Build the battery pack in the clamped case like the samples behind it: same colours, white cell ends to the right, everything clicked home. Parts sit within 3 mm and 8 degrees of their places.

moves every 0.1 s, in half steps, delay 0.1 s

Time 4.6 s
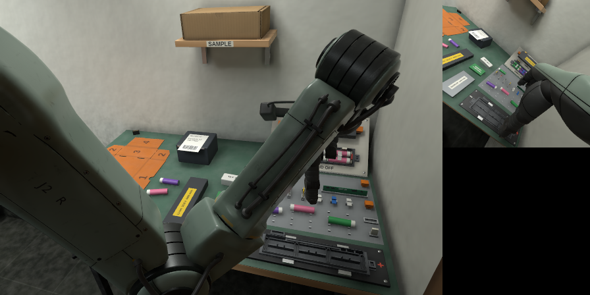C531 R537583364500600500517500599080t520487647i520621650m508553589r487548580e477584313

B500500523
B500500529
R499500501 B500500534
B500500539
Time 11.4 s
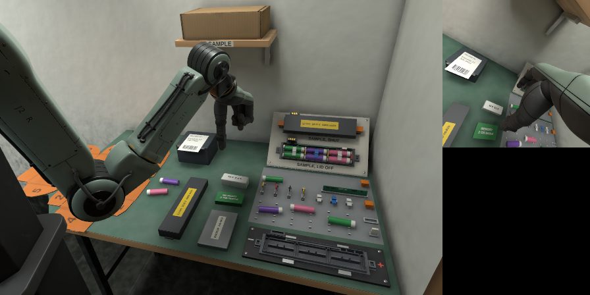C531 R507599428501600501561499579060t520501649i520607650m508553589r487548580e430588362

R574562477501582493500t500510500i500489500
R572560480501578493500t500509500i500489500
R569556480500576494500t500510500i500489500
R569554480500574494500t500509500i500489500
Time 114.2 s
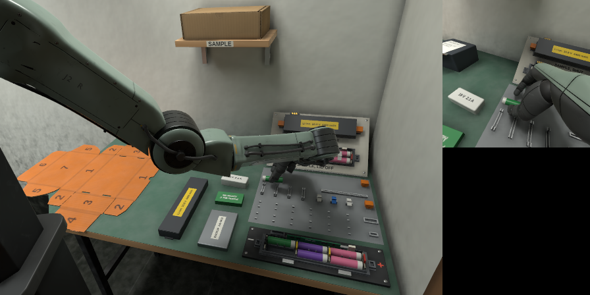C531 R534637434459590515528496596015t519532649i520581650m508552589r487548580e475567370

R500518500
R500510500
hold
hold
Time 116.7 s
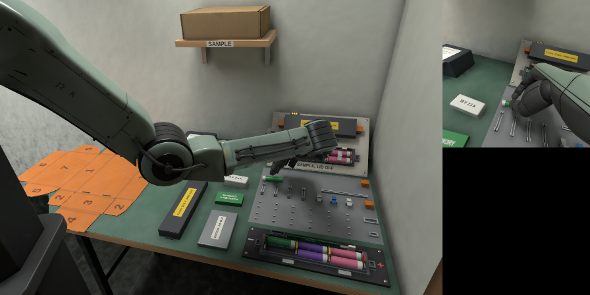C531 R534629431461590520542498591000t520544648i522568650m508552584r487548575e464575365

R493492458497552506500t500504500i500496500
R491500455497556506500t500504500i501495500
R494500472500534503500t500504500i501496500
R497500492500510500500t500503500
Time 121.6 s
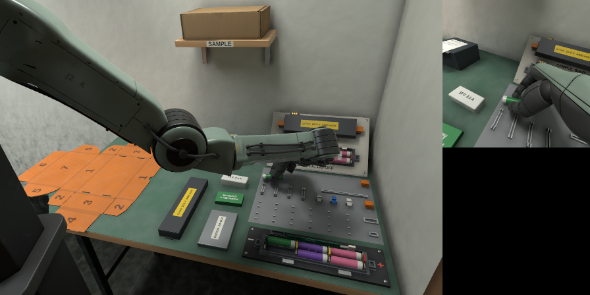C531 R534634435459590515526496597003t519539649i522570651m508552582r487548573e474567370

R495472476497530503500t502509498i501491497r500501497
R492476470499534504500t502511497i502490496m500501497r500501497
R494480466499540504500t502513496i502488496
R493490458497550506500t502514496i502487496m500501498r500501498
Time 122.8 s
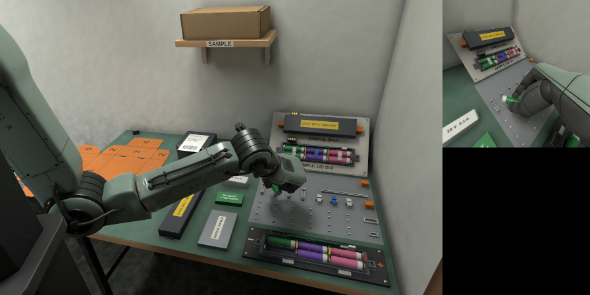C531 R531627407489588545599508509004t520539649i522569650m508554576r487552568e423590353

R490502452497562506500
R492502453497562506500
R490504452500564506500
R490502452503564506500
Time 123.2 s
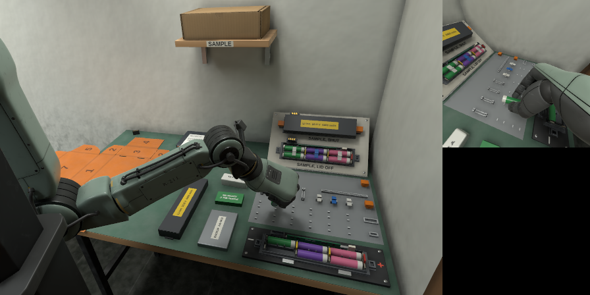C531 R529627396508589546591512461004t520539649i521569650m508554576r487552568e414590351

R489504454504564504500
R490502452504566504500
R490504452504568504500
R490504449506572506500
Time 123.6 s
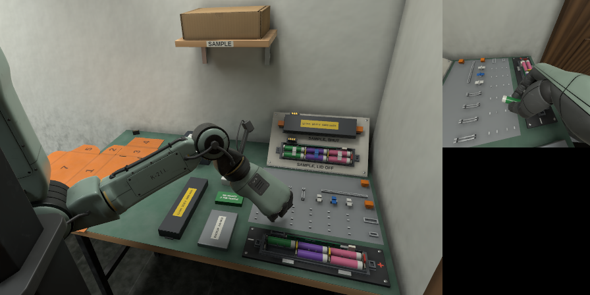C531 R528627385528587541560517422004t520539649i521569650m508554576r487552568e413590351

R490504444506578506500
R490502441504582507500
R490502441506584508500
R492504445507580507500
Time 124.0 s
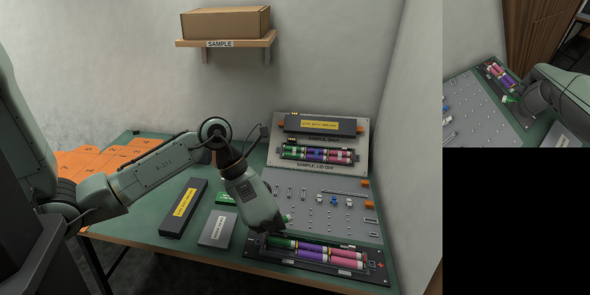C531 R526627371545586523505524403004t520539649i521569650m508554576r487552568e420590354

R495512462503558506500
R498518479502534504500
R500512492500516503500t503512497i502489497
R499504499t503511497i502490497
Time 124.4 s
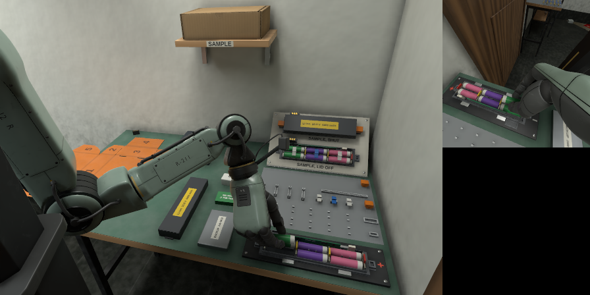C531 R525630363549587508467527409004t520539649i521569650m508554576r487552568e426589356

Rt502507498i501493498
Rm500499502r500499501
hold
R501504499m500499502r500499502
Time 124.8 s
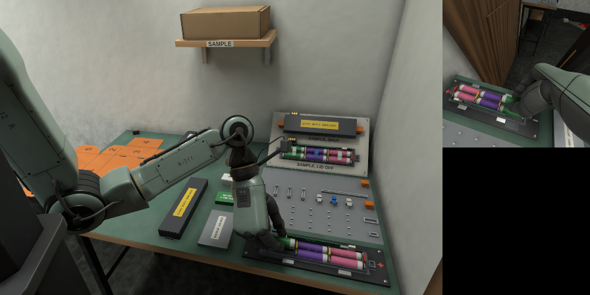C531 R525630363549587507467526409004t521538649i521570651m508554577r487552568e426589356

R501510499
R500518500
R500522500
R499514499
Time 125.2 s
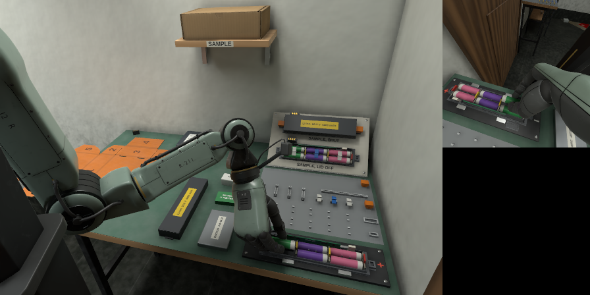C531 R525633363548587507467526409004t521538649i521570651m508553578r487551570e426589356

hold
R500500500
hold
Rt501505499i501495498m500500501
Rt500501500i500499500m500500501
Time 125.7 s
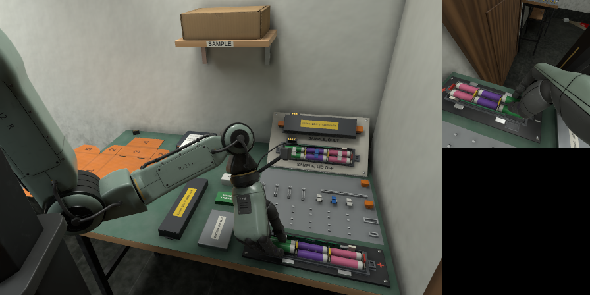C531 R525634363548587507467526409004t521538649i521570651m508553578r487551570e425589356

Rt500499500i500501500m500500499
Rm500500499
Rt500499500i500501500
Rt499496500i499506500m500500502r500499504
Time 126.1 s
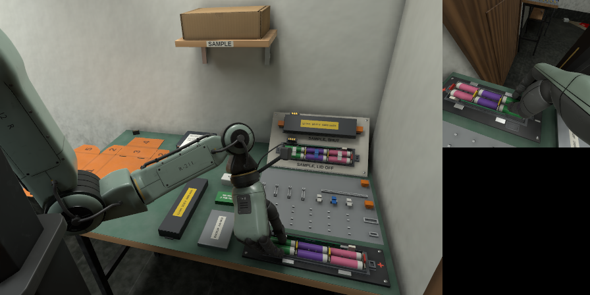C531 R525634363548587507467526409005t521537649i522570650m508553578r487551570e425589356

Rt499494500i499509500m500497505r500499506
Rt499491500i499511500m500499508r500499506
Rt499491500i499510500m500501506r500499506
Rt499494500m500500504r500499504
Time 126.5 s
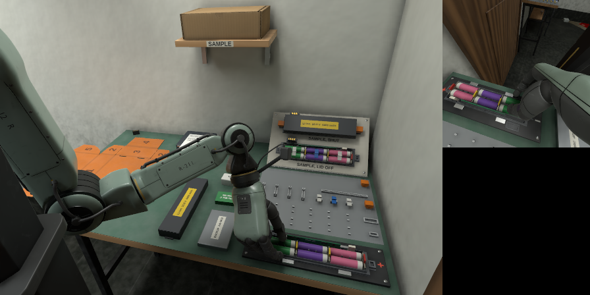C531 R525634363548587507467526409017t520530649i521580651m508551584r487550576e425589356

Rt499498500m500500503
Rt500501500m500500503
hold
Rm500501502r500500501
R500496500
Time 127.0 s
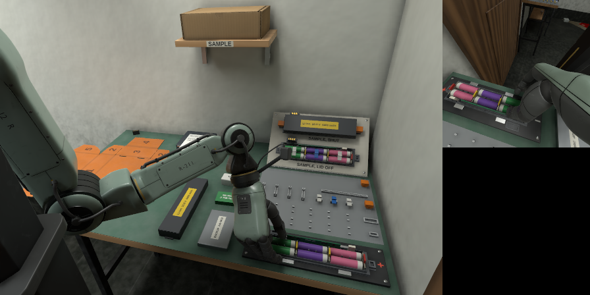C531 R525634363548587507467526409022t519527649i520585650m508552589r487549579e425589356

R500484500
R503470508501498501500
R513458535499490501500
R528452566497482503500
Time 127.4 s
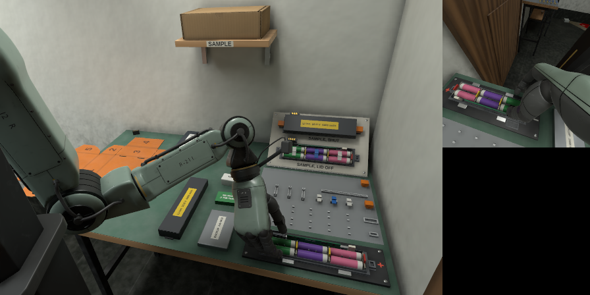C531 R527628366548587509470526408022t520527649i520585650m508553589r487549580e428589357

R539458590496474504500
R542466607494468503500
R528470615496464502500
R507472617496462502500
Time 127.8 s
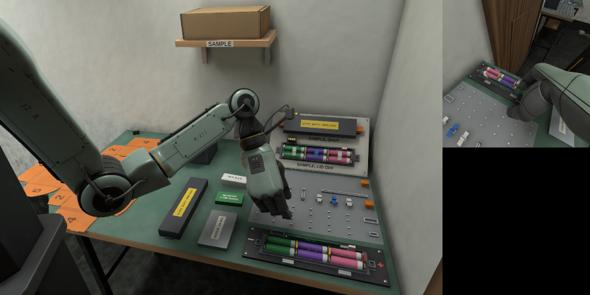C531 R534620390543589516492521403022t520527649i520585650m508553589r487549580e438586367

R474478614496462502500
R447486607494462500500
R424492596494464497500
R413496588496466499500
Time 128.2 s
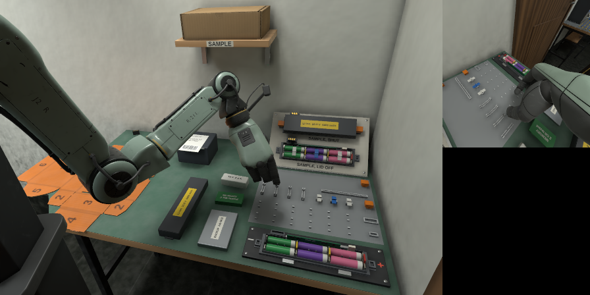C531 R524616414537590522519516403022t520527649i520585650m508553589r487549580e434586372

R408500584496468499500
R406500584496468499500
R407500583496466499500
R408500584496466499500
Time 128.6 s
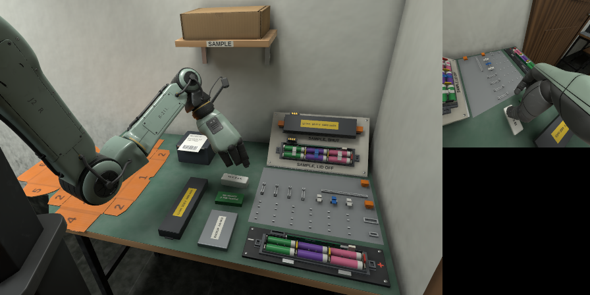C531 R503616433533591527543511411022t520527649i520585650m508553589r487549580e425587373

R408500584496468499500
R407498583494468500500
R406500584494466500500
R407500585496466499500
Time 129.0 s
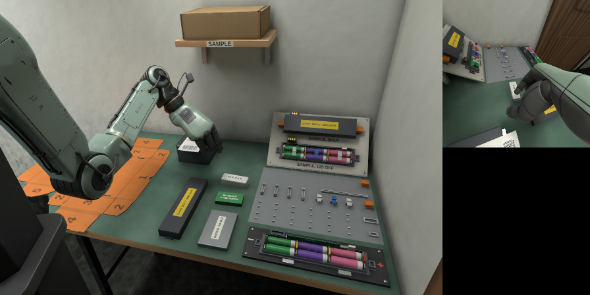C531 R482615452527592530564506424022t520527649i520585650m508553589r487549580e420586377

R410498585496468499500
R408498584494468500500
R407498585494466500500
R409498587494466500500
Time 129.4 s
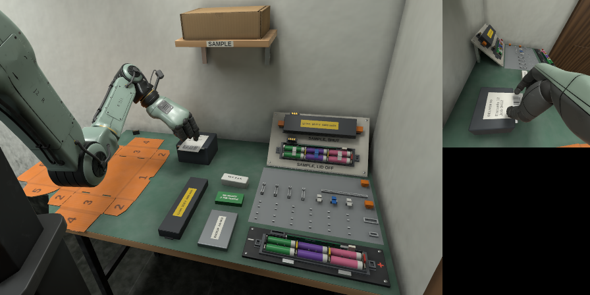C531 R461615472521593531581501442022t520527649i520585650m508553589r487549580e415584385

R409498587494466500500
R410498585496468499500
R410498585496468499500
R409498587494466500500
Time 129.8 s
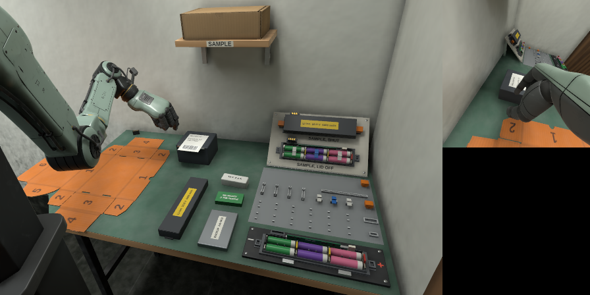C531 R440614491515594531593497464022t520527649i520585650m508553589r487549580e408579396

R409498587494466500500
R409498587496466499500
R410498585497466500500
R410498585496468502500
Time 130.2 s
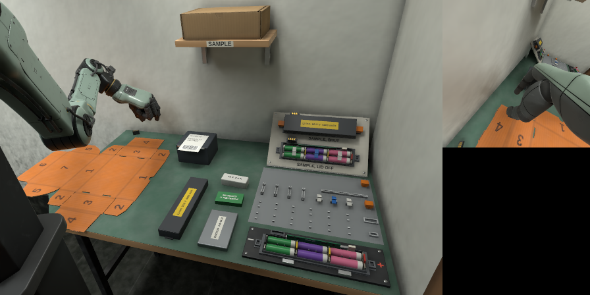C531 R419614510508595529599495489022t520527649i520585650m508553589r487549580e400571409

R411498584494470500500
R420498578496470499500
R442498558497478500500
R465498533499486501500
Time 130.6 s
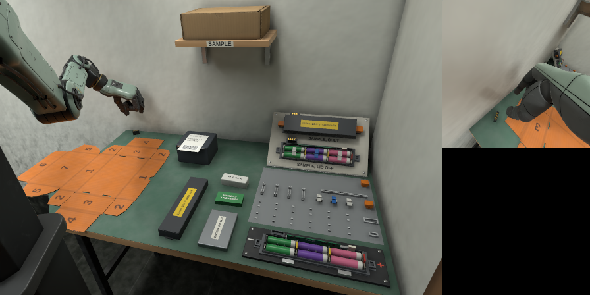C531 R401614526504596526599494510022t520527649i520585650m508553589r487549580e392559421

R486498514
R500500503
hold
hold
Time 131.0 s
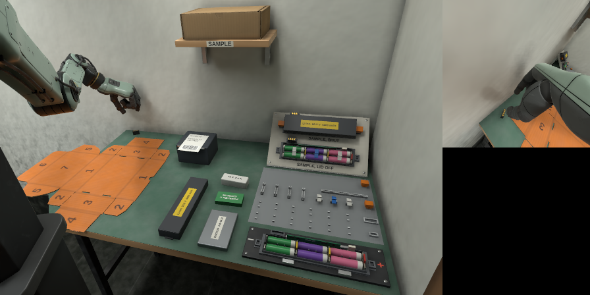C531 R399614528502597526599494513022t520527649i520585650m508553589r487549580e392558422

hold
hold
R500504500
R500518500e500520497
R500534500e500540497
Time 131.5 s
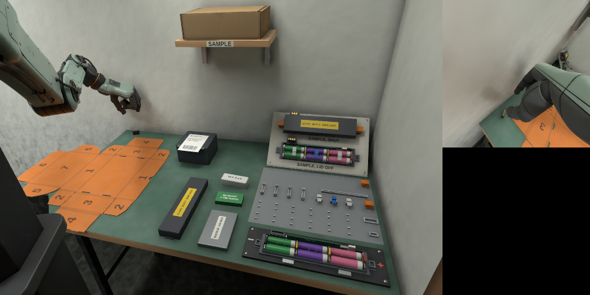C531 R399615528502596526599494513022t520527649i520585650m508553589r487549580e392559422

R500546500e500548497
R500550500e500544500
R500552500e500542500
R500546500e500542500
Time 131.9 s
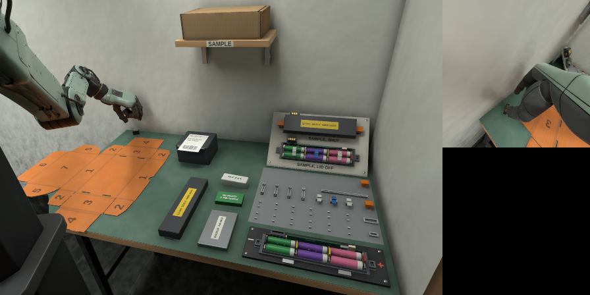C531 R399627528502596526599494513022t520527649i520585650m508553589r487549580e392569422

R500542500e501542499
R500534500e500544497
R500520500e500536497
Re501516499
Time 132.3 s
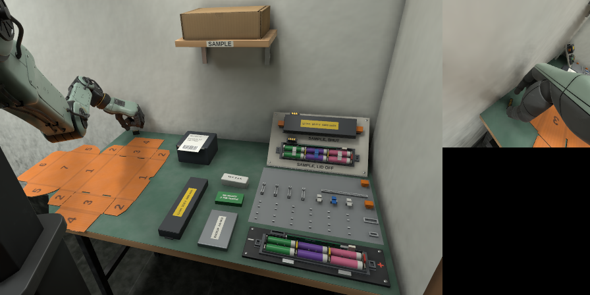C531 R399634528502596526599494513022t520527649i520585650m508553589r487549580e392578422

hold
hold
hold
hold
R500508506
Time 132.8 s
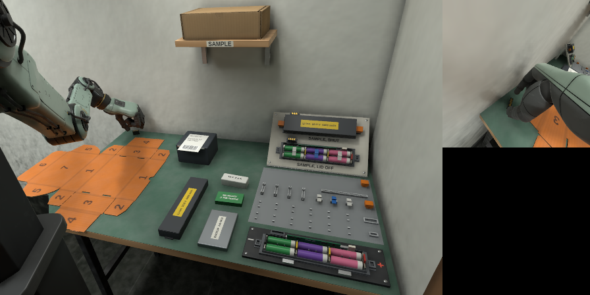C531 R399634528502596526599494513022t520527649i520585650m508553589r487549580e392579422

R500514508
R500516506
R500516503
R500516500
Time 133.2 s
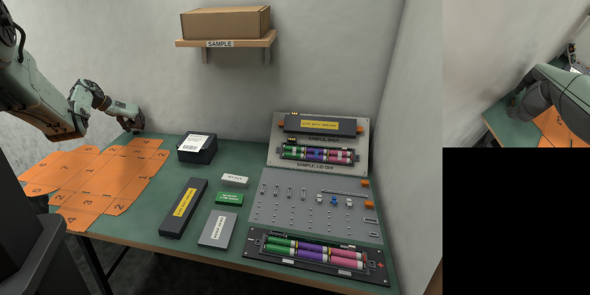C531 R399637529502597526599494513022t520527649i520585650m508553589r487549580e391577424

R500516500
hold
R500504500
hold
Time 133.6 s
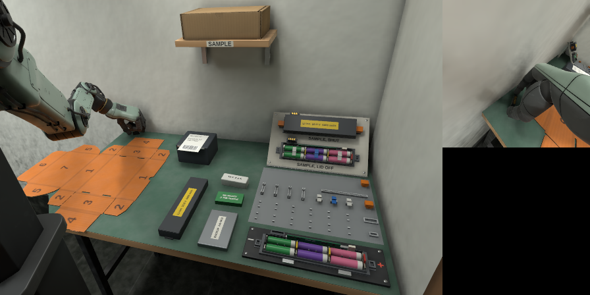C531 R399639530502596526599495513022t519528649i520585650m508553589r487549580e391576424

Rt500499500
Rt500502500i500496500
Rt500506500i500493500
Ri500493500
R501504499t500506500i501493500
Rt500506500i501493500
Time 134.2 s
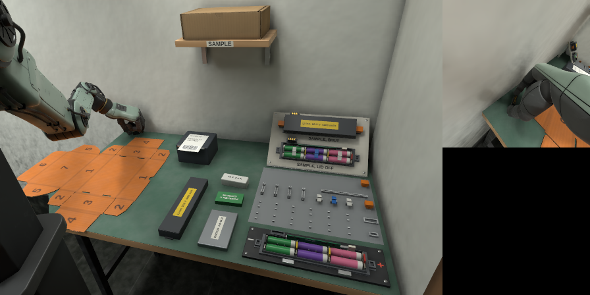C531 R399639530502596526599495513015t520531649i520579651m508553589r487549580e391576424

Rt500506500i501493500
Rt500504499i500496499
Rt500508498i501493498m500500497r500500497
R501502499i501493497m500499496r500500496
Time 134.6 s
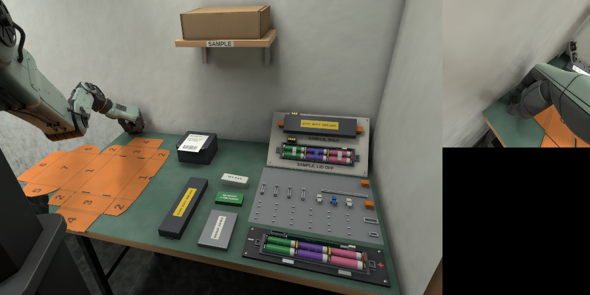C531 R399639529502596526599495513013t520532650i521575651m508553589r487549580e391576424

R501496499t500511498i501491498
R500486500t500509498i501492498m500500496r500500497
R500470500t501507499i501494499m500500496r500500497
R500458500r500500497
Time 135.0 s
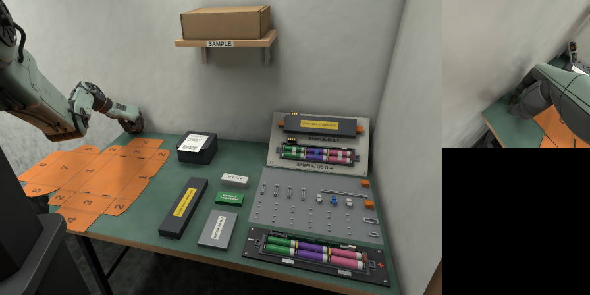C531 R399637529502596526599494513012t519533649i521575651m508552584r487549575e392577424

R500444500m500500498r500501498
R503434497
R517434480500502500500
R530440463500504500500
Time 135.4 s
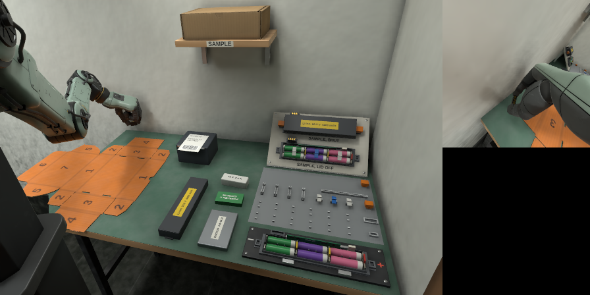C531 R400624529502596527599494513012t520533650i521575651m508552582r487550573e393579422

R548462441500504500500t501508498i501492498
R563486425500506500500t501509498m500500499r500500499
R573500415500508500500i501491498m500501498
R579502409499510499500t500510498r500501498
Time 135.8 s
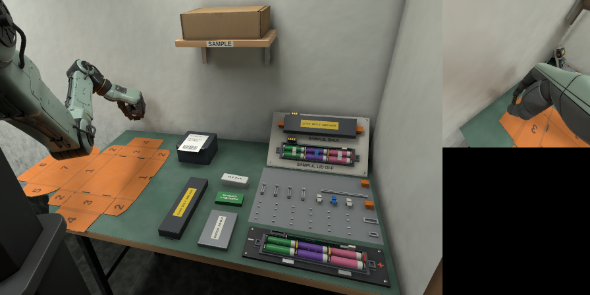C531 R411617514502596527599495509012t520533649i521575651m509553581r487550572e399591410

R581502403499510499500m500500498r500501498
R580502402499510499500m500500498
R583504402499510499500t501509498r500500499
R583504402499508499500
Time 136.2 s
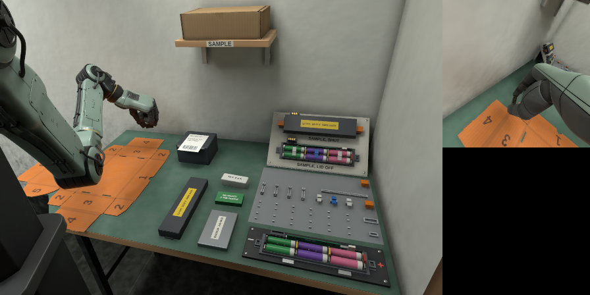C531 R429617493505596527600495502012t519533649i521575651m509553579r487551570e407601393

R583502402499508499500
R581502403499510499500
R581502403499510499500
R583502402499510499500
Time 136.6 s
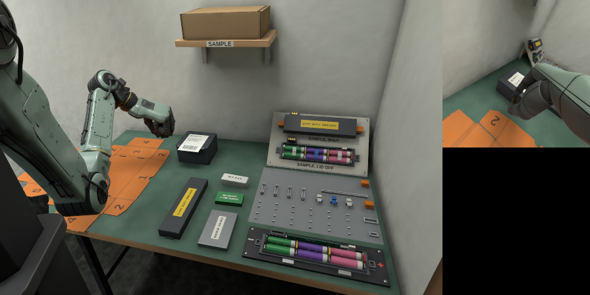C531 R448617472506596527600495496012t519533649i521575651m509553578r487551570e413608377

R583502402499510499500
R581502403499510499500
R581502403499510499500
R581502403500510500500
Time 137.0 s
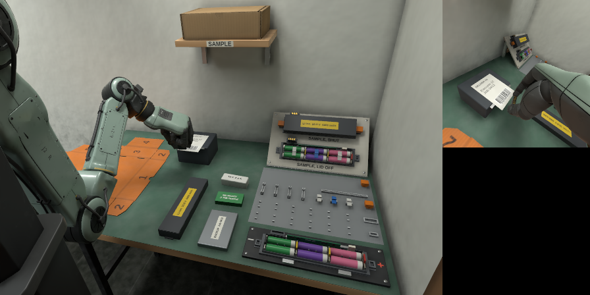C531 R466617450508596526599495489012t519533649i521575651m509553578r487551570e415610361

R581502403499510499500
R580502405499510499500
R576502409499510499500
R573502412499508499500
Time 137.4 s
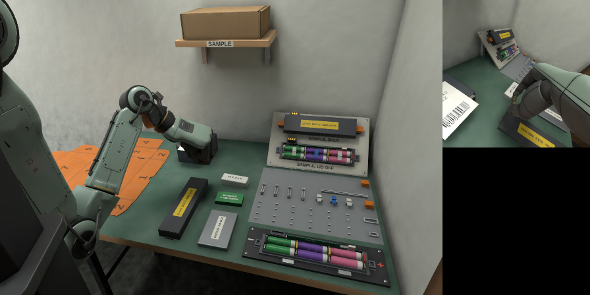C531 R484617429508596526598496482012t519533649i521575651m509553578r487551570e413611351

R572500416499508499500
R572500416499510499500
R573502415500510497500
R572502416500508497500
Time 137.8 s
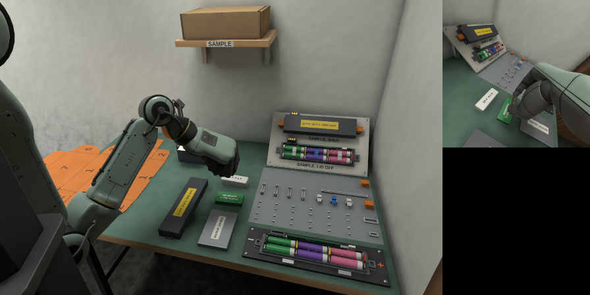C531 R500617410510596525597496477012t519533649i521575651m509553578r487551570e411611349

R572500416499508499500
R573500415499510499500
R577502411499510499500
R572514416499508499500
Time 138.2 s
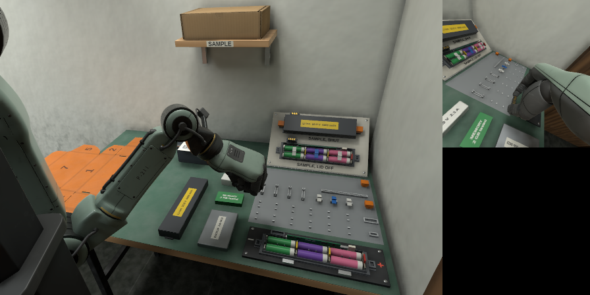C531 R516617391511596525596496471012t519533649i521575651m509553578r487551570e415611351

R558534431499506499500
R540552452499506499500
R521560478
R507556493
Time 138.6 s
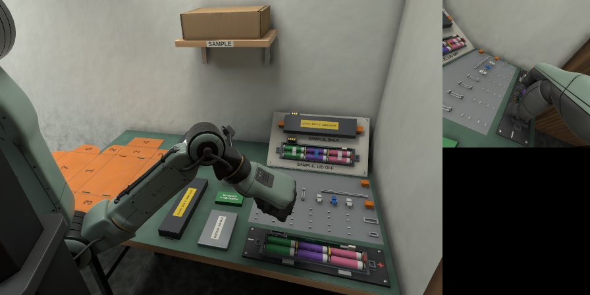C531 R527625378512596524594496467012t519533649i521575651m509553578r487551570e415611351

R501542499
R500526500t502508498
R499518501t502506499i501493498m500500501r500500501
R500512500m500500502
